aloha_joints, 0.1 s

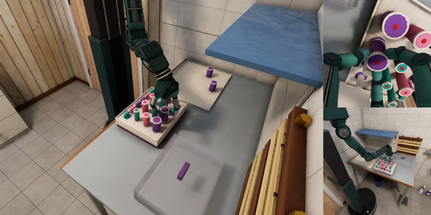R joints 37 24 87 22 -77 146, 493 -261 960, 0 -1 -100, -100 2 0, 29, tips 0 -22 151, 20 12 151, -20 12 151. Torso joints 794. Base. Camera 776 -705 1468, -41 60 -68, 81 59 4
[0.645, 0.416, 1.519, 0.390, -1.348, 2.544, 0.20, 0.000, -0.022, 0.151, 0.020, 0.012, 0.151, -0.020, 0.012, 0.151, 0.794, 0.000, 0.000, 0.000]

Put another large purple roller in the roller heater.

[0.643, 0.408, 1.488, 0.394, -1.310, 2.530, 0.10, 0.000, -0.005, 0.143, -0.004, 0.000, 0.138, 0.004, 0.000, 0.137, 0.794, 0.000, 0.000, 0.000]
